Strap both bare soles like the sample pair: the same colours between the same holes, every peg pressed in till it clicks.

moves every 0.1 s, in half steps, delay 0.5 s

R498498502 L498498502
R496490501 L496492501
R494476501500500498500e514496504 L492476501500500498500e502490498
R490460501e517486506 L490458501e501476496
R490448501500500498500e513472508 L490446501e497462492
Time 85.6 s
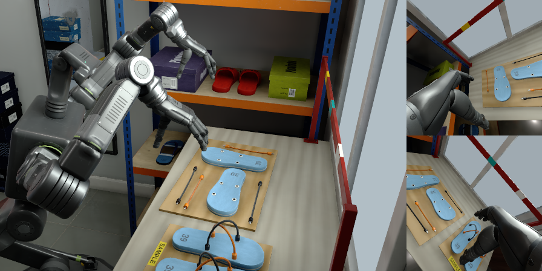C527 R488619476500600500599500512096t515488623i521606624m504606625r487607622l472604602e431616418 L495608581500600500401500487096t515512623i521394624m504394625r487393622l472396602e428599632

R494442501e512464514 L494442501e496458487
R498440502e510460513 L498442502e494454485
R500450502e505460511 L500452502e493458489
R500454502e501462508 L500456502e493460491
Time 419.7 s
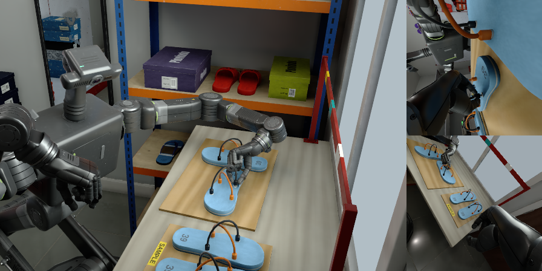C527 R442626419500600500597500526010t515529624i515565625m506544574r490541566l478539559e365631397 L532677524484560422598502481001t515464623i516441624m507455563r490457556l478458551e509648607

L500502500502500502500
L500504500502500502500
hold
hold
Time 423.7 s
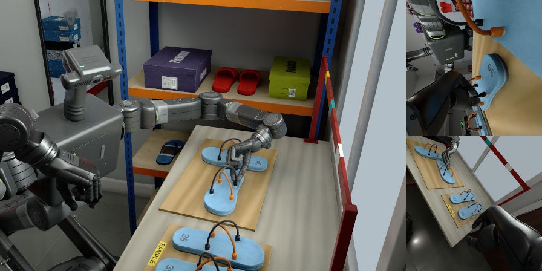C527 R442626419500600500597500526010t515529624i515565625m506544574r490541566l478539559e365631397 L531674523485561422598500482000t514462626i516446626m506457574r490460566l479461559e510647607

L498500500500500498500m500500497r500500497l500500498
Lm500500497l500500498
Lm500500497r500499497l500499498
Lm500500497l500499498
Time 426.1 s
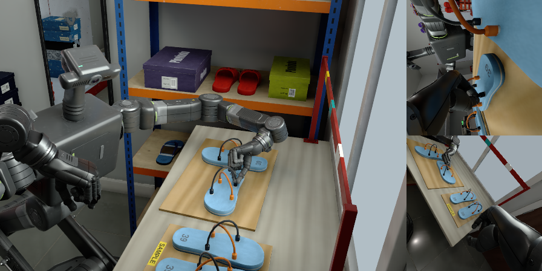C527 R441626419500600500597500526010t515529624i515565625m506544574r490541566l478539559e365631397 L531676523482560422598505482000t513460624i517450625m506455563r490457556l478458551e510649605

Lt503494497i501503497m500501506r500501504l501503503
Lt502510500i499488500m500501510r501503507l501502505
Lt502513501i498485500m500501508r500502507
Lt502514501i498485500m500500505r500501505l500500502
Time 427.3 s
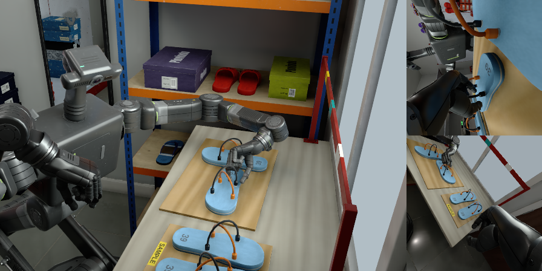C527 R442626419500600500596500526010t515529624i515565625m506544574r490541566l478539559e365631397 L532676524482561423598505481012t515472624i515434626m506456574r490460566l478460558e510649606

L504474529498498498500
L502464533502494498500
L500456532506490499500
L497448524508486497500
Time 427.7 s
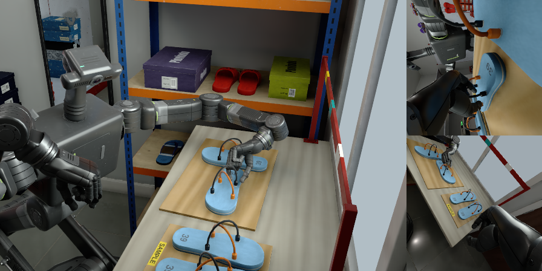C527 R442626419500600500597500526010t515529624i515565625m506544574r490541566l478539559e365631397 L532675524483561423598504481011t515472624i515435626m506456574r490460566l479461559e510648606

L494440515512480498500
L491434511514474498500
L491430507516470498500e488470519
L489430505516470498500e488468517
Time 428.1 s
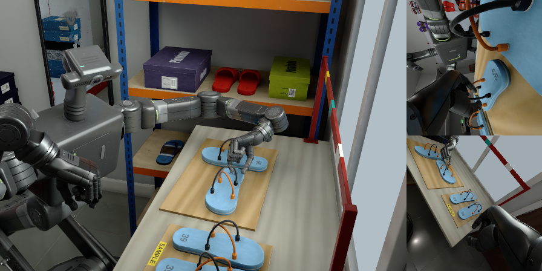C527 R442626419500600500597500526010t515529624i515565625m506544574r490541566l478539559e365631397 L533669530486562423599503484011t515472624i515435626m506456574r490460566l479461559e508647610

L490430503518468500500
L490430503518468502500
L489428505516468502500
L487430508516468504500
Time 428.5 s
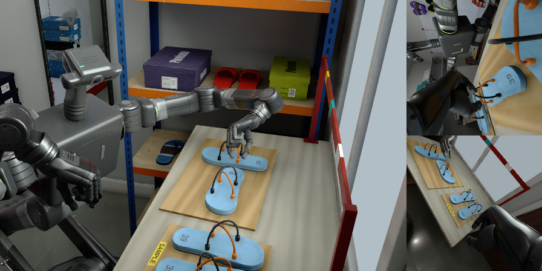C527 R442626419500600500597500526010t515529624i515565625m506544574r490541566l478539559e365631397 L532657533499569427600502500011t515471624i515435626m506456574r490460566l479461559e505643615

L487434510516470504500
L487438510514472504500
L489448511512476503500
L489462509508482503500
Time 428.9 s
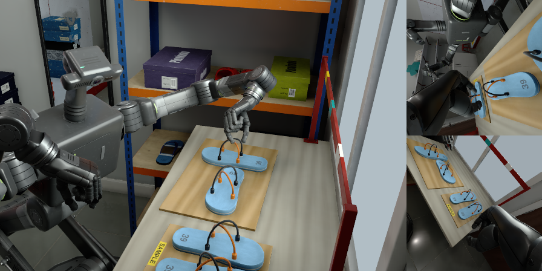C527 R442626419500600500597500526010t515529624i515565625m506544574r490541566l478539559e365631397 L531643534514578438597501523011t515471624i515435626m506456574r490460566l479461559e504637617

L493474507506488503500
hold
L498494502
hold
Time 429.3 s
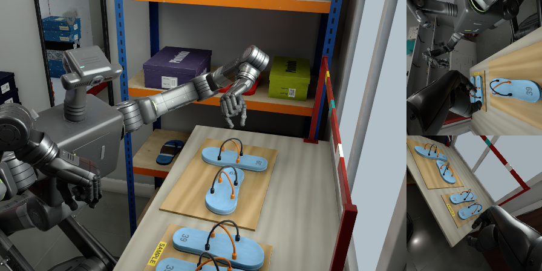C527 R442626419500600500596500526010t515529624i515565625m506544574r490541566l478539559e365631397 L529630537523584451590500543011t515471624i515435626m506456574r490460566l479461559e503632616

hold
hold
hold
hold
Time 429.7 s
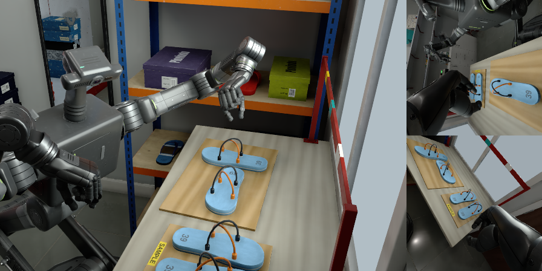C527 R442626419500600500597500526010t515529624i515565625m506544574r490541566l478539559e365631397 L529626538525586456587500549011t515471624i515435626m506456574r490460566l479461559e503629616

hold
hold
hold
hold
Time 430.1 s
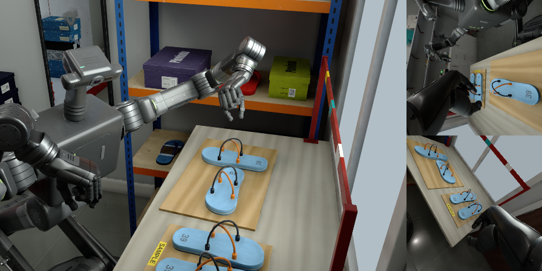C527 R442626419500600500597500526010t515529624i515565625m506544574r490541566l478539559e365631397 L528626538525586456587500549011t515471624i515435626m506456574r490460566l479461559e503629616

hold
hold
hold
hold
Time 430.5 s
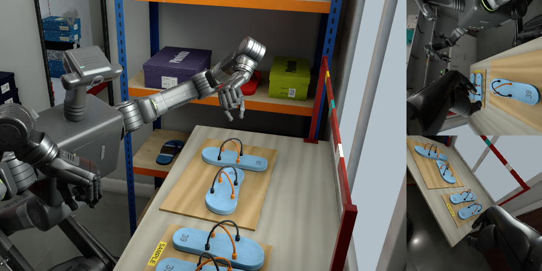C527 R442626419500600500597500526010t515529624i515565625m506544574r490541566l478539559e365631397 L528626538525586456587500549011t515471624i515435626m506456574r490460566l479461559e503629616

done
